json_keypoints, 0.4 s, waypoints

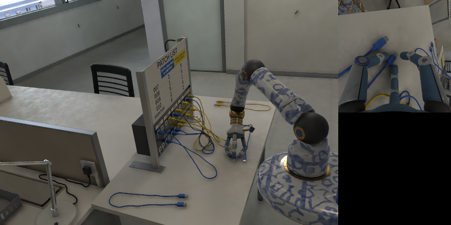R 375 -176 24, -12 78 -62, 81 44 39, 31, tips 0 -24 147, 20 11 147, -20 12 146. Base. Camera 69 1019 938, 41 -78 -47, -91 -41 -12
{"arm": {"points": [389.7, -268.9, 98.5, 354.9, -187.0, 14.2, 396.0, -164.9, 34.0], "thumb": [0.0, -23.8, 146.7], "index": [20.2, 11.2, 146.6], "middle": [-20.1, 11.7, 146.4]}, "base": [0.0, 0.0, 0.000]}

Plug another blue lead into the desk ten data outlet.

{"arm": {"points": [390.0, -267.4, 89.7, 355.0, -186.2, 4.5, 397.3, -163.3, 25.0], "thumb": [0.0, -25.4, 147.8], "index": [20.7, 11.4, 146.8], "middle": [-21.2, 11.1, 147.0]}, "base": [-0.1, 0.0, 0.000]}
